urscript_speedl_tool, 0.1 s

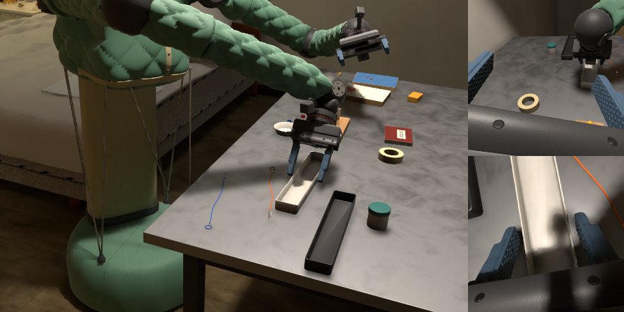R 193 591 1166, -24 78 -58, -92 0 39, 62. L 373 396 1506, -8 7 -99, -93 34 10, 110. Camera 618, 2 43 90, 100 -4 0

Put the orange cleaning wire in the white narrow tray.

speedl(in_tool([0.078, 0.000, -0.091, 0.07, 0.00, -0.11]), a=5) # right
rq_move(111) # right
speedl(in_tool([0.000, 0.000, 0.000, 0.00, 0.00, 0.00]), a=5) # left
rq_move(0) # left
